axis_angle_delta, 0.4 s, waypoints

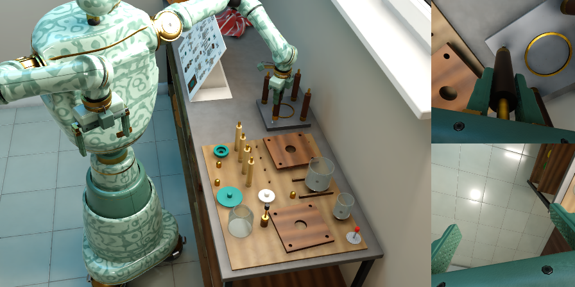R 430 -180 489, 0 0 -100, 0 100 0, 110. L 282 607 154, 0 0 -100, -31 95 0, 25. Base. Camera 1249 -489 1314, -55 45 -70, 61 79 3

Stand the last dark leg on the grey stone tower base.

right position: 0.0 0.0 0.0
left position: -0.7 -0.4 -0.7; gripper: 1.4
base: 0.0 0.0 0.0
